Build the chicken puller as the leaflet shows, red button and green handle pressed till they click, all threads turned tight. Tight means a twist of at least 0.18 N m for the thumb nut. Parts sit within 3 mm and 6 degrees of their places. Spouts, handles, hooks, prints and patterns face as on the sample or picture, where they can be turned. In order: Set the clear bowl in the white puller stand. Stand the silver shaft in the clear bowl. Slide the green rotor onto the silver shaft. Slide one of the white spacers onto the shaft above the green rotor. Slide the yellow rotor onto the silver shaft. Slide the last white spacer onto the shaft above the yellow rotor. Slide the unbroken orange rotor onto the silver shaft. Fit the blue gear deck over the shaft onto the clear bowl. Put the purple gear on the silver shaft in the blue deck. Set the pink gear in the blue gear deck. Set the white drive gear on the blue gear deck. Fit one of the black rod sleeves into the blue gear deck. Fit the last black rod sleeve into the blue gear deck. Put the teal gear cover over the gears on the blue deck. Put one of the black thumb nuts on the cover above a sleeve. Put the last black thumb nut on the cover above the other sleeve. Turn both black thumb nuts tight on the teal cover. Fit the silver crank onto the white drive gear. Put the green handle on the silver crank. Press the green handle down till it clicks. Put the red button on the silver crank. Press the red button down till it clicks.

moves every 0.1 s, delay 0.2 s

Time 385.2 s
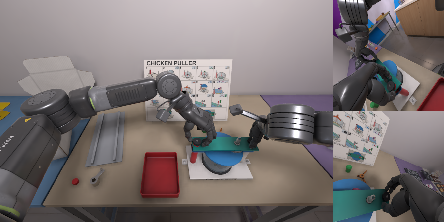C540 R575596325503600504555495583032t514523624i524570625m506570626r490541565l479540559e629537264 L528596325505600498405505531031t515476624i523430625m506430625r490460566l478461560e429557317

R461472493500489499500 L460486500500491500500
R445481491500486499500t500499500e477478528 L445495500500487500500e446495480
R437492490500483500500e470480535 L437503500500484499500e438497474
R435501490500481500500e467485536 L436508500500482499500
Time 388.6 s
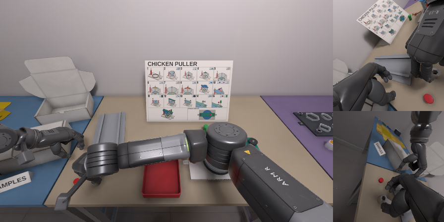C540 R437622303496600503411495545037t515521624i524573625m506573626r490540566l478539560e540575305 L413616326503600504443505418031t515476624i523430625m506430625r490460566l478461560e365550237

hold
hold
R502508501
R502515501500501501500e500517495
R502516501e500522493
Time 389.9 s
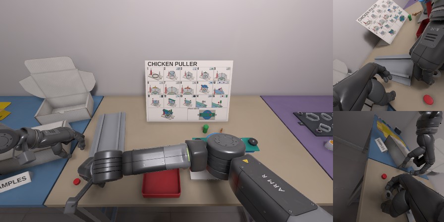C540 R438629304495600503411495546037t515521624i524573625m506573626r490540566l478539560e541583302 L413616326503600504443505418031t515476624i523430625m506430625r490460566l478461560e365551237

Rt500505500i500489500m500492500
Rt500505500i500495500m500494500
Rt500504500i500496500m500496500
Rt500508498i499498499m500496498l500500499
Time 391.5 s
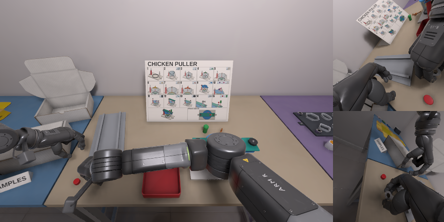C540 R438627304495600503412495547019t515530624i524564625m506563625r490540558l479540552e541583302 L413616326503600504443505418031t515476624i523430625m506430625r490460566l478461560e365551237

R545458508500511500500e533469514
R554463509500513500500e540469512
R559469510500514500500r499501499
R561473509499516500500
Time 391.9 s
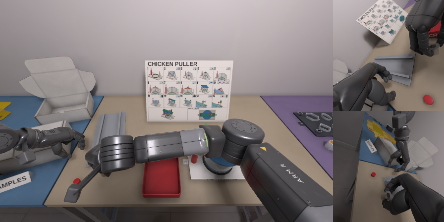C540 R452611306496600504418494557019t515530624i524564625m506563625r490541557l478541551e550574307 L414616326503600504443505418031t515476624i523430625m506430625r490460566l478461560e365551237

R561477509499517499500
R562479510500518499500
R563481510500518499500e546492491
R565482510499519499500
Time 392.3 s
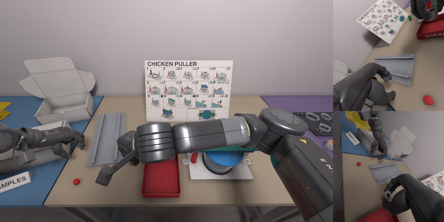C540 R476600310496600504434494575019t515530624i524564625m506563625r490542556l478542551e570566308 L413615326503600504443505418031t515476624i523430625m506430625r490460566l478461560e365551237

R564484510499519499500
R565485511500519499500
R564487511500519500500
R564487511500518500500
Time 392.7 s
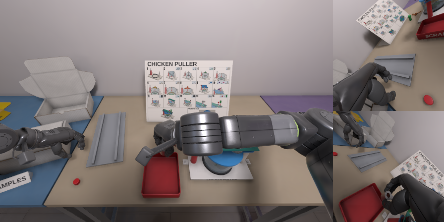C540 R503593315498600505456495590019t515530624i524564625m506563625r490542556l478542551e590562303 L413616326503600504443505418031t515476624i523430625m506430625r490460566l478461560e365551237

R565488510499517499500
R564489510499517499500
R564491510500515499500
R564492510500514499500
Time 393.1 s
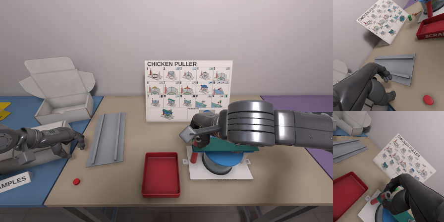C540 R530588319499600505481495598019t515530624i524564625m506563625r490542556l478542551e611558291 L413616326503600504443505418031t515476624i523430625m506430625r490460566l478461560e365551237

R562494510500512500500
R557497509500510500500e528504456
R540502506500506500500
R522505504500503499500
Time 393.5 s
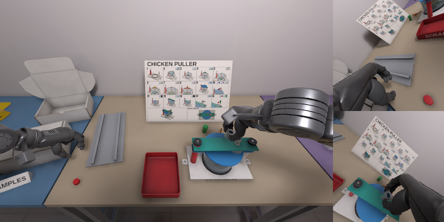C540 R556585324500600505500495600019t515530624i524564625m506563625r490542556l478542551e627557272 L413616326503600504443505418031t515476624i523430625m506430625r490460566l478461560e365551237

R508505503
R502504501
hold
hold
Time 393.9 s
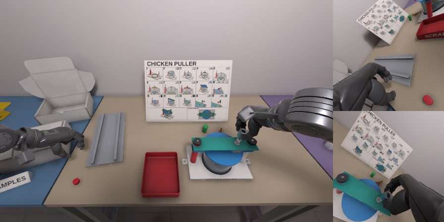C540 R564587325501600505504495600019t515530624i524564625m506563625r490542556l478542551e632558263 L413615326503600504443505418031t515476624i523430625m506430625r490460566l478461560e364550237

hold
hold
hold
R500500501
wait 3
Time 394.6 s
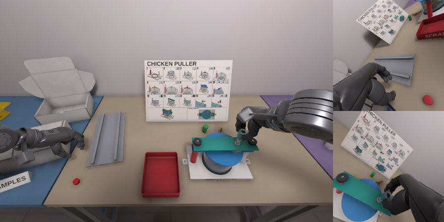C540 R564587325501600505504495600019t515530624i524564625m506563625r490542556l478542551e632558263 L413615326503600504443505418031t515476624i523430625m506430625r490460566l478461560e365550237

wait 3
R501502500
R501504500
R501504500
R501503500
R501503500
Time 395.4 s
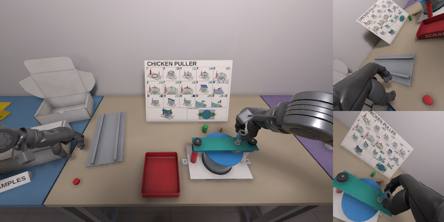C540 R564589325501600505504495600019t515530624i524564625m506563625r490542556l478542551e632559263 L413615326503600504443505418031t515476624i523430625m506430625r490460566l478461560e365550237

R501504500
R501505500
R501505500
R501504500
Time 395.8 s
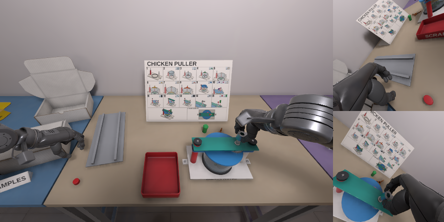C540 R564590325501600505504495600019t515530624i524564625m506563625r490542556l478542551e632559262 L413615326503600504443505418031t515476624i523430625m506430625r490460566l478461560e365550237

R500504500
hold
hold
hold
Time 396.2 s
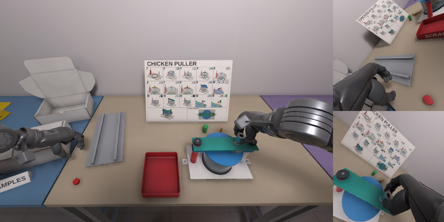C540 R564592325501600505504495600019t515530624i524564625m506563625r490542556l478542551e632560262 L413615326503600504443505418031t515476624i523430625m506430625r490460566l478461560e365550237

R501505501
R501509501
R501510501
R501506501
R501504500
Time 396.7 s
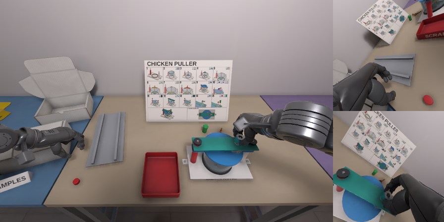C540 R564595325501600505504495600019t515530624i524564625m506563625r490542556l478542551e632561262 L413615326503600504443505418031t515476624i523430625m506430625r490460566l478461560e365550237

R501502500
R501501500
hold
hold
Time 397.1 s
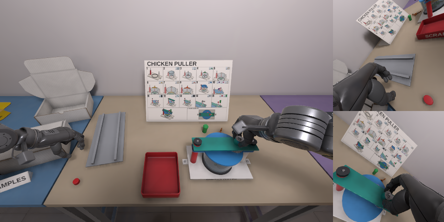C540 R564597325501600505504495600019t515530624i524564625m506563625r490542556l478542551e632562261 L413615326503600504443505418031t515476624i523430625m506430625r490460566l478461560e365550237

R501500500500503500500
R501500500500506500500
R500500500500505500500
hold
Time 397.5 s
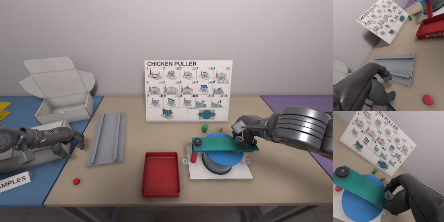C540 R564597325501600505507495600018t515530624i524564625m507563625r490542556l478542551e632562262 L413615326503600504443505418031t515476624i523430625m506430625r490460566l478461560e365551237

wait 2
Rt501510498i500495499m499494498
R501499501t500499500i500499500m500499500
Ri500501500m500501500
Rt500499500i499502500m501502500
Rt500499500i500503500m500503500
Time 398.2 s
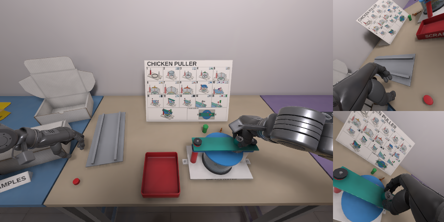C540 R564597325501600505510495599020t515529624i524564625m506564626r490542556l478542551e632562263 L413615326503600504443505418031t515476624i523430625m506430625r490460566l478461560e365550237

R501498500t500498500i500503500m500503500
R500492500t500496500i500504500m500505500r500499504l500499501
R500483501l501498505
R499475505r500497504l500499504
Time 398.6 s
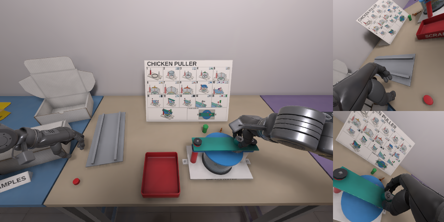C540 R564596325501600505510495599025t515527624i524567625m506567626r490542556l478542551e632562263 L413615326503600504443505418031t515476624i523430625m506430625r490460566l478461560e365550237

R497472512t500498500i500502500r500499505l500499503
R490487527500499500500t500498500i500502500m500502500r500500504l500500502
R484505542500497500500i500502500r500501503
R481521551499496500500r500500502l501500502
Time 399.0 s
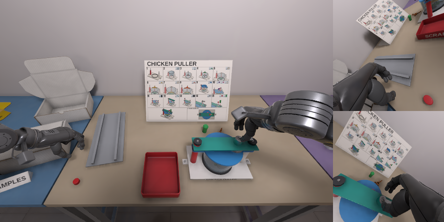C540 R563587328501600505510494599032t515523624i524570625m507571626r490539562l478540555e630559267 L413615326503600504443505418031t515476624i523430625m506430625r490460566l478461560e365551237

R481528553500496501500r500500502
R481533551501496501500l500500502
R483537547501496500500
R486541539501496500500
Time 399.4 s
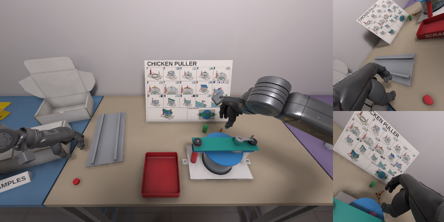C540 R556593347501600504505496600035t514522624i524572625m507572626r490540565l479540558e621563279 L413615326503600504443505418031t515476624i523430625m506430625r490460566l478461560e365550237

R489542530l501499501
R494534517
R499522507501499501500
R502511501
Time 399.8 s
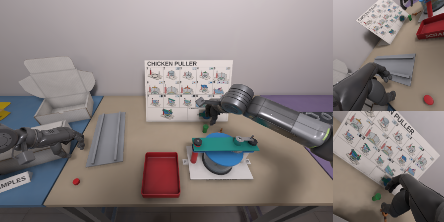C540 R549610363500600504500496600035t514522624i524572626m507572626r490540566l478539559e611570288 L413615326503600504443505418031t515476624i523430625m506430625r490460566l478461560e365550237

R502506499
hold
hold
hold
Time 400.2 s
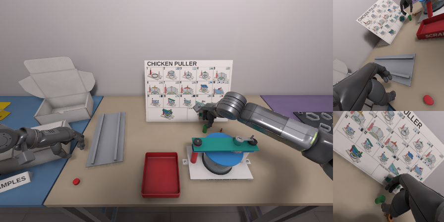C540 R548616366500600505499495600035t515522624i524572626m507572626r490540566l479539560e610573288 L413615326503600504443505418031t515476624i523430625m506430625r490460566l478461560e365550237

R501506499
R501513498
R501517499
R501517499
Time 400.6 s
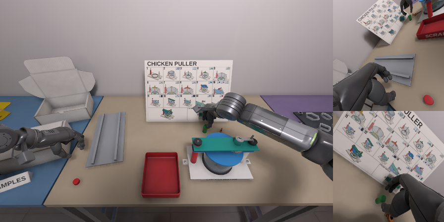C540 R548617365499600505499495600035t515522624i524572626m507572626r490540566l479539560e610574287 L413615326503600504443505418031t515476624i523430625m506430625r490460566l478461560e365550237

R500514499
R501509500
R501506500
R501504499
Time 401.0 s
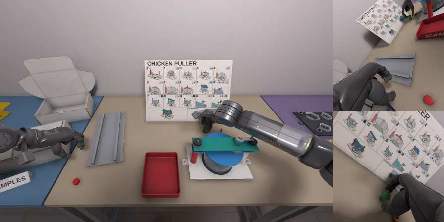C540 R548624365500600505499495600035t515522624i524572626m507572626r490540566l479539560e610577287 L413615326503600504443505418031t515476624i523430625m506430625r490460566l478461560e365550237

hold
hold
R501499500t500503500i500497500m500496500
Rt500508500i500491500m500491500
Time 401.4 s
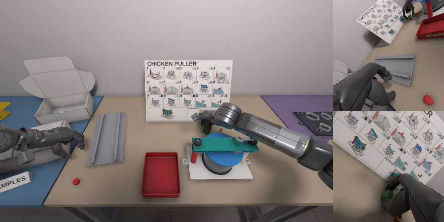C540 R548626365500600505499495600035t515522624i524572626m507572626r490540566l479539560e610578286 L413615326503600504443505418031t515476624i523430625m506430625r490460566l478461560e365550237

Rt500512500i500488500m500487500
Rt501502499i500498499m500498499
Rt501508498i499496499m499496498r500500499l500500499
Rt501513496i499495498m499494497r500500497l500500497
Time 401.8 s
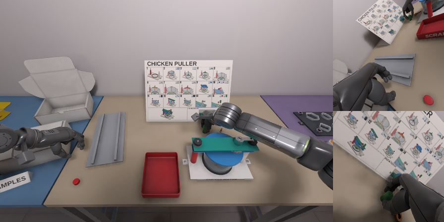C540 R548626365500600505499495600018t515530625i524563626m507563626r490540566l479539560e610578287 L413615326503600504443505418031t515476624i523430625m506430625r490460566l478461560e365550237

Rt501517495i499492498m499491497l501500497
Rt501514496m500492497r500500497
Rt500509498i499496499m500494498r500500497l501501497
hold
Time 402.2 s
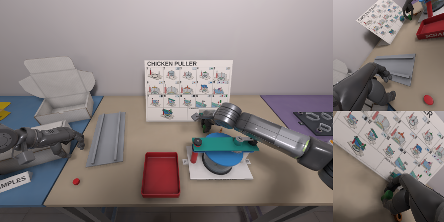C540 R548626365500600505499495600015t516533623i523562625m506563625r490540563l479539557e610578287 L413615326503600504443505418031t515476624i523430625m506430625r490460566l478461560e365550237

Rr500500497l500500498
Rm500495498r500501497l500500498
hold
hold
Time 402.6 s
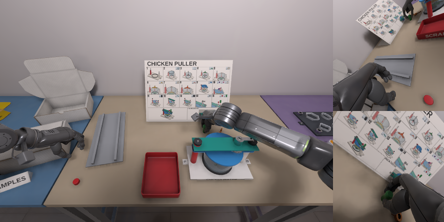C540 R548626365500600505499495600015t515532624i523562625m506562625r490540560l479539554e610578287 L413615326503600504443505418031t515476624i523430625m506430625r490460566l478461560e365550237

R502500499i500496499r500501498l500501498
hold
hold
Rr499501499l500501499
hold
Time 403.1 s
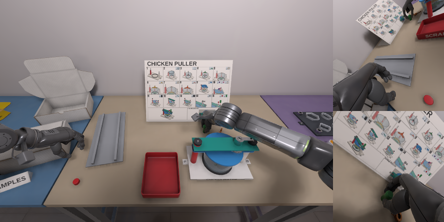C540 R548626365500600505499495600015t515532624i523562625m506563625r490541557l479540552e610578286 L413615326503600504443505418031t515476624i523430625m506430625r490460566l478461560e365550237

R501494499
R501485499r500501499
R503471496
R507456490
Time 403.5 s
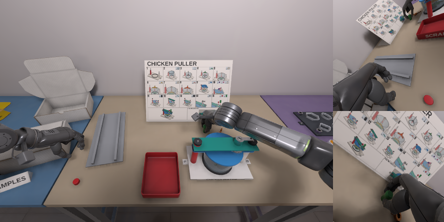C540 R548625365500600505499495600015t515532624i524562625m506563625r490542556l478541551e610578286 L413615326503600504443505418031t515476624i523430625m506430625r490460566l478461560e365550237

R512447482
R517446473500500501500t500511497m500494498
R522450466t500512496i499495498
R525453461500500501500t500514495i499494498m500493497
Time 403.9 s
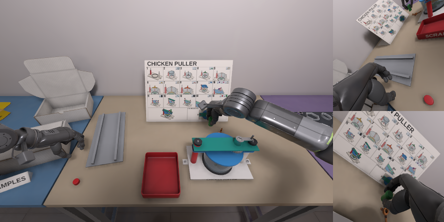C540 R552607360499600506499494600015t515532624i524562625m506563625r490543556l478541551e614570285 L413615326503600504443505418031t515476624i523430625m506430625r490460566l478461560e365550237

R527459457t500515495m500492497
R529464454499500501500t501514495
R530469453499500502500
R529476454
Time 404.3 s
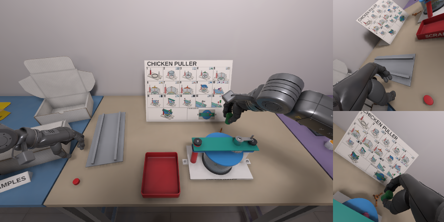C540 R562588343498600506499494600015t515533624i524562625m506563625r490543556l478541551e625561274 L413615326503600504443505418031t515476624i523430625m506430625r490460566l478461560e365550237

R524486462
R515497476
R507504490
R502506498t500509498i499496499m500494498r500501500
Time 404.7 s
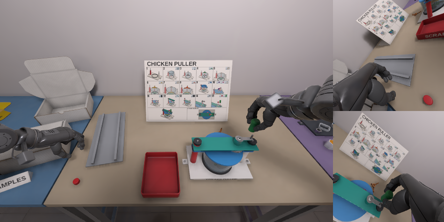C540 R572580327497600506500494600015t515533623i524562625m507563625r490543556l478541551e635556256 L413615326503600504443505418031t515476624i523430625m506430625r490460566l478461560e364551237

R501504501
hold
hold
hold
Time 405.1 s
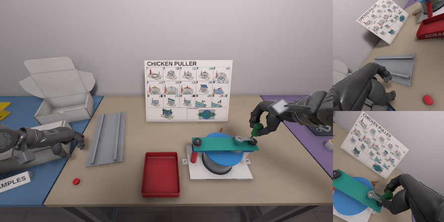C540 R573582325497600505500495600015t515532624i523562625m507563625r490543556l478541551e636556251 L413615326503600504443505418031t515476624i523430625m506430625r490460566l478461560e365550237

hold
hold
R500500501
hold
R500500501
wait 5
R501502501500500502500
R501504501500500503500
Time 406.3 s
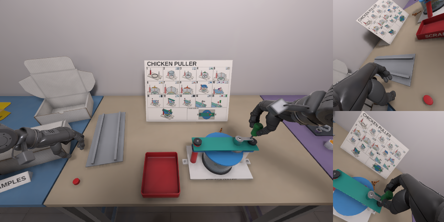C540 R573582325497600505499495600015t515532624i523562625m507563625r490543556l478541551e636556252 L413615326503600504443505418031t515476624i523430625m506430625r490460566l478461560e365550237

R501504501
R501504501500500501500
R501504501
R501504500
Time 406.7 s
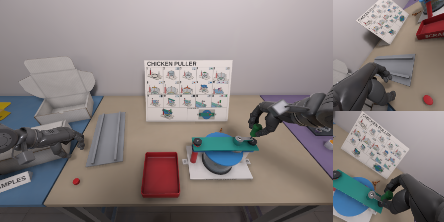C540 R573583325494600505500495600015t515532624i523562625m507563625r490543556l478541551e637556250 L413615326503600504443505418031t515476624i523430625m506430625r490460566l478461560e364551237

R501504500
R500504500
hold
hold
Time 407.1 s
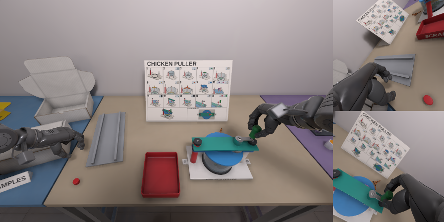C540 R573585325494600506500494600015t515532624i523562625m507563625r490543556l478541551e637556250 L413615326503600504443505418031t515476624i523430625m506430625r490460566l478461560e365551237

hold
R501503501t501510497i500497499
R501507501
R501507501
R500504500
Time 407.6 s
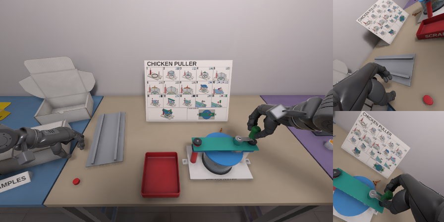C540 R573586325494600506500494600015t515532624i523562625m507563625r490543556l478541551e637557249 L413615326503600504443505418031t515476624i523430625m506430625r490460566l478461560e365551237

R500502500
hold
hold
Rt500505499i499498500m499497499
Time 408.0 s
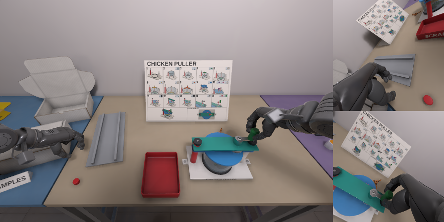C540 R573588325494600506500494600015t515532624i524562625m507563625r490543556l478541551e637557249 L413615326503600504443505418031t515476624i523430625m506430625r490460566l478461560e364551237

R500499501t500499500i500500501m500499500
Ri500501500m500501500
Rt500499500i500502500m501502500
R501500500t500499500i500503500m500503500
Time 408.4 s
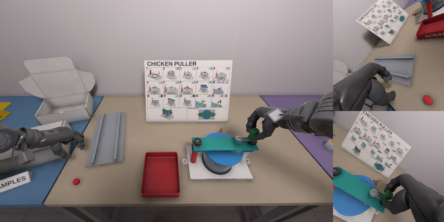C540 R573588325494600506500494600017t515531624i524563626m506563626r490543556l478541551e637557249 L413615326503600504443505418031t515476624i523430625m506430625r490460566l478461560e364551237

Rt500497500i500503500m500503500
Rt500493500i500506500m500507500r500498503l500499503
Rr500499503
Rt500495500i500504500m500504500r500498506l501498506
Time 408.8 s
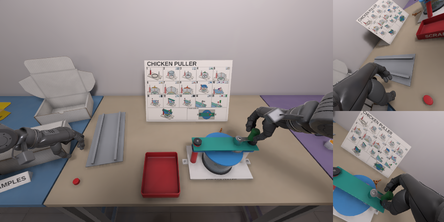C540 R573588325494600506500494600023t515529624i524566625m507567626r490543556l478541551e637557249 L413615326503600504443505418031t515476624i523430625m506430625r490460566l478461560e365550237

Ri500502500l501499503
R500499501
R500494500r500500502l500500502
R501489500r500500502
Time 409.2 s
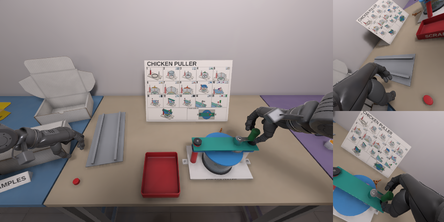C540 R573588325494600506500494600034t515523624i524571625m507572626r490541562l479539556e637557249 L413615326503600504443505418031t515476624i523430625m506430625r490460566l478461560e364551237

R501484501r500500502
R500482502r500500502l500500502
R501484506
R502488511l501500501
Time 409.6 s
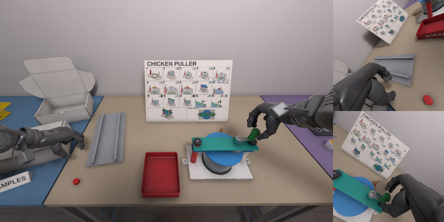C540 R573583325493600506500494600034t515522624i524571625m507572626r490541564l478539558e637556250 L413615326503600504443505418031t515476624i523430625m506430625r490460566l478461560e364551237

R503494514r500499501
R502499513
R501502508
R501503503
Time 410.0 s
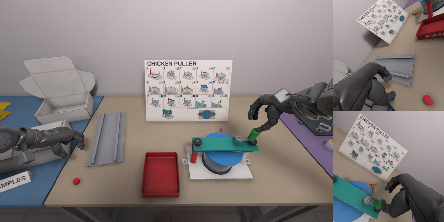C540 R574579330494600505500495600034t515522624i524571625m507572626r490540566l479539559e635556254 L413615326503600504443505418031t515476624i523430625m506430625r490460566l478461560e365550237

R501504500
R501506500
R500508500
R500510500
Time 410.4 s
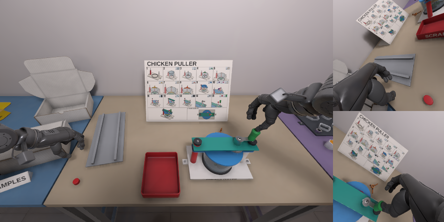C540 R574581331494600506500494600034t515522624i524571625m507572626r490540566l479539559e635556255 L413615326503600504443505418031t515476624i523430625m506430625r490460566l478461560e365551237

R500513500
R501515501
R501517501t501497502
R500517502t503496502
